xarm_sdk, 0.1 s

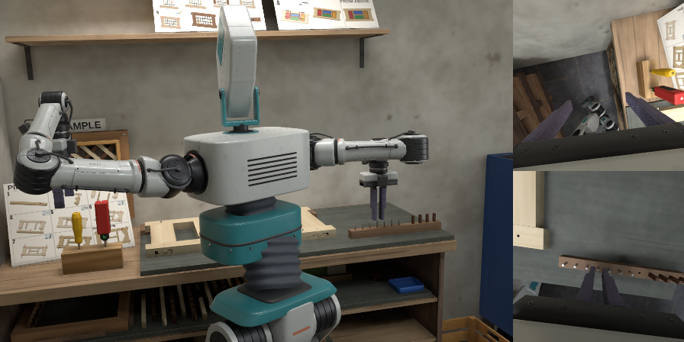R 80 -613 91, 0 0 -100, -43 -90 0, 17. L 330 419 306, 0 0 -100, 88 -47 0, 128. Base. Camera -1072 835 620, 78 -60 -19, -62 -79 -4
right.set_servo_cartesian([80.5, -613.3, 90.8, -179.8, 0.0, -25.7])
right.set_gripper_position(116)
left.set_servo_cartesian([330.5, 419.4, 306.0, 179.8, 0.0, 61.8])
left.set_gripper_position(850)
base.move(0.0, 0.0, 0.0)

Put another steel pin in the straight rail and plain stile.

right.set_servo_cartesian([82.7, -613.2, 86.8, -179.8, 0.0, -25.6])
left.set_servo_cartesian([330.4, 419.4, 306.0, 179.8, 0.0, 61.8])
